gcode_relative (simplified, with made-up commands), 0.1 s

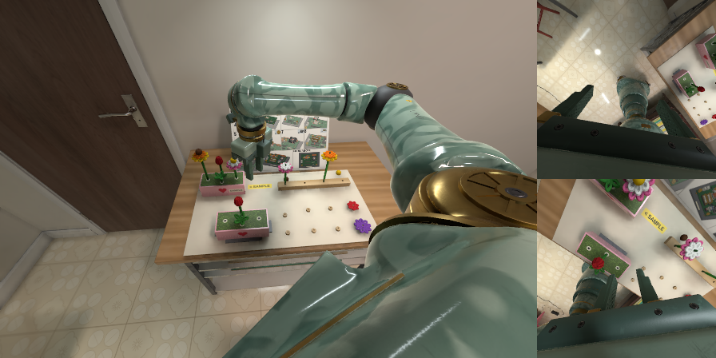R 437 -277 226, -1 1 -100, 25 -97 -1, 35. L 455 190 445, 0 0 -100, 0 -100 0, 110. Base. Camera 116 -52 605, 52 -45 -73, -65 -76 0

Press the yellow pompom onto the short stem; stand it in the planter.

T1 G91 G1 X-0.4 Y-23.7 Z3.4
